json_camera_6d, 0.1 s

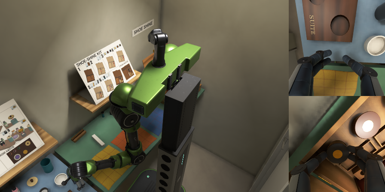R 305 -166 2249, 0 77 64, 23 62 -75, 49, tips 0 -33 145, 12 33 146, -12 34 146. L -397 526 1371, -3 78 62, -77 -42 49, 27, tips 0 23 145, 12 -21 146, -12 -22 147. Base. Camera 2240, 0 -75 -66
{"right": {"position": [0.305, -0.166, 2.249], "rotation": [0.973, -0.148, 0.175, 0.229, 0.621, -0.750], "gripper": 0.049, "thumb": [0.000, -0.033, 0.145], "index": [0.012, 0.033, 0.146], "middle": [-0.012, 0.034, 0.146]}, "left": {"position": [-0.397, 0.526, 1.371], "rotation": [-0.639, 0.465, -0.612, -0.768, -0.418, 0.485], "gripper": 0.027, "thumb": [0.000, 0.023, 0.145], "index": [0.012, -0.021, 0.146], "middle": [-0.012, -0.022, 0.147]}, "base": [0.000, 0.000, 0.000]}

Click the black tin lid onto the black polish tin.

{"right": {"position": [0.305, -0.171, 2.245], "rotation": [0.973, -0.150, 0.175, 0.231, 0.620, -0.750], "gripper": 0.034, "thumb": [0.000, -0.012, 0.140], "index": [0.012, 0.014, 0.142], "middle": [-0.012, 0.016, 0.142]}, "left": {"position": [-0.397, 0.526, 1.371], "rotation": [-0.639, 0.467, -0.611, -0.768, -0.418, 0.485], "gripper": 0.027, "thumb": [0.000, 0.022, 0.145], "index": [0.012, -0.021, 0.146], "middle": [-0.012, -0.021, 0.147]}, "base": [0.000, 0.000, 0.000]}
